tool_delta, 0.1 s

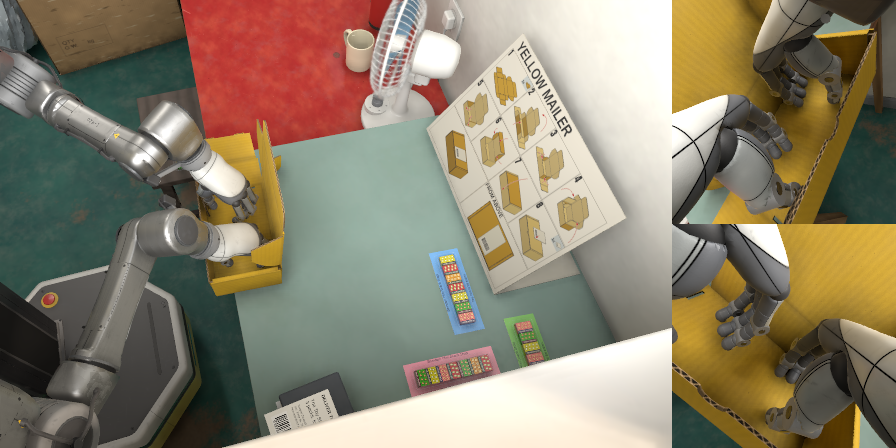R -149 1024 454, -3 100 -1, 93 3 36, 38, tips 14 23 134, 25 76 136, 7 78 135, -11 79 131. L -191 1010 550, -12 99 5, -93 -12 36, 38, tips 14 -24 134, 25 -79 135, 6 -79 135, -12 -79 131. Base. Camera 1823, 3 89 46, 100 -4 0

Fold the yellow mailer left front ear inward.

R498500514504499500517t500500500i503524501m500510504r500500500 L482494496514501492502t500502501i500500500m500500500 B500500500
